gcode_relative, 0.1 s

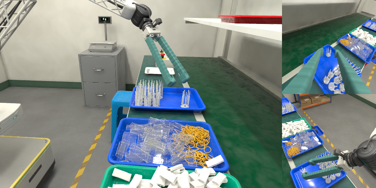R 1191 -12 125, 48 -56 -67, -75 -66 2, 70. Camera 1073 -879 413, -6 92 -39, 100 7 1

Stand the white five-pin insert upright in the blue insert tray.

G91 G1 X-5.9 Y7.2 Z15.6
